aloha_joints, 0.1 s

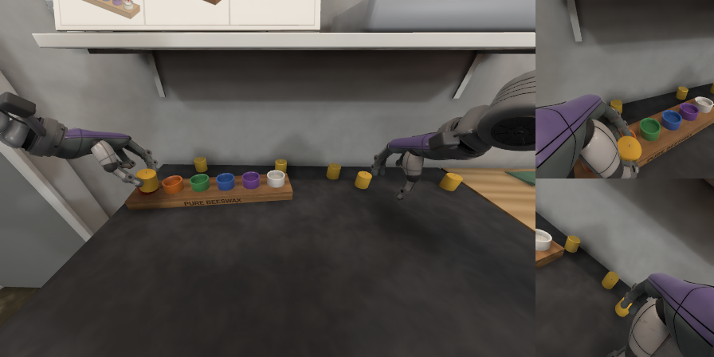R joints 140 73 -89 118 -109 68 -135, 552 -275 96, 8 0 -100, 99 8 8, 65, tips 15 6 124, 24 87 125, 6 86 125, -10 41 66. L joints 124 77 -74 102 106 -57 28, 556 275 113, -5 -53 -85, -100 9 0, 32, tips 15 -22 124, 23 -69 126, 6 -69 125, -10 -42 56. Torso joints 237. Base. Head 0 35. Camera 223 0 335, 82 0 -57, 0 -100 0
[2.171, 1.352, -1.294, 1.781, 1.846, -0.998, 0.483, 0.33, 0.015, -0.022, 0.124, 0.023, -0.069, 0.126, 0.006, -0.069, 0.125, -0.010, -0.042, 0.056, 2.442, 1.276, -1.555, 2.065, -1.908, 1.193, -2.362, 0.68, 0.015, 0.006, 0.124, 0.024, 0.087, 0.125, 0.006, 0.086, 0.125, -0.010, 0.041, 0.066, 0.237, 0.000, 0.000, 0.000, 0.001, 0.612]

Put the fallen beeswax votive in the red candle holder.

[2.099, 1.325, -1.268, 1.574, 2.039, -0.969, 0.310, 0.18, 0.015, -0.037, 0.121, 0.023, -0.062, 0.124, 0.006, -0.062, 0.123, -0.010, -0.042, 0.057, 2.442, 1.275, -1.555, 2.065, -1.908, 1.193, -2.362, 0.68, 0.015, 0.007, 0.124, 0.024, 0.086, 0.125, 0.006, 0.086, 0.125, -0.010, 0.041, 0.066, 0.237, 0.000, 0.000, 0.000, 0.001, 0.612]
